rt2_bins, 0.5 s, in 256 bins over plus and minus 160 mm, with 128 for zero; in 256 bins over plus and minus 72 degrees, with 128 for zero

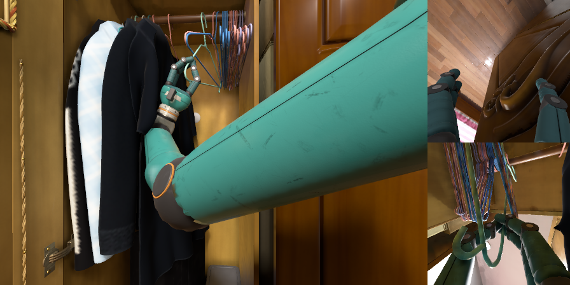R 570 -324 177, -24 -35 91, 62 67 42, 0, tips 0 -2 144, 12 1 146, -12 3 146. L 499 242 119, 0 0 -100, 0 -100 0, 126, tips 0 75 145, 12 -74 147, -12 -74 147. Head -41 0. Camera 169 -59 -56, 75 -66 0, -66 -75 0

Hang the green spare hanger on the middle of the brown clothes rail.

0 137 114 88 142 143 125 255 128 128 128 128 128 128 128 128 128 128 128 128 128 128 128 0 128 128 128 128 128 128 128 128 128 128 128
